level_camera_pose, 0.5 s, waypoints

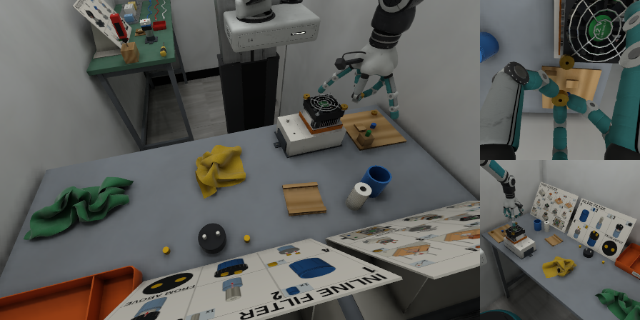R 322 392 548, 0 100 1, 63 -1 77, 17, tips 0 -16 132, 102 -33 138, 10 13 132, -10 13 133, -101 -33 138. Base. Camera 578, -4 76 64, 100 6 0
R580598387500600501563499577017t500500500i500500500m500500500r500500500l500500500 B500500500

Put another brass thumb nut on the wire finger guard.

R554600383499600501494499600014t500501500i500500499m499499499
